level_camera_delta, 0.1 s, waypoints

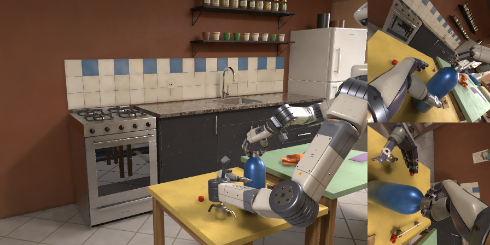R 300 407 1343, 5 88 46, -99 0 11, 30, tips 16 23 124, 23 68 125, 7 68 125, -10 43 56, -22 42 51. L 218 475 1247, 82 21 54, 55 0 -84, 96, tips 15 12 123, 21 -105 124, 4 -106 125, -13 -107 121, -28 -104 102. Base. Camera 641, 0 20 98, 100 1 0

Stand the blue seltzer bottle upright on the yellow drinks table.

R497495477520489499485t502528491i499485496m499486495r500500500l501498501 L500500500501500501500t500500500i500500500m500500500r500501500l500500500 B500500500
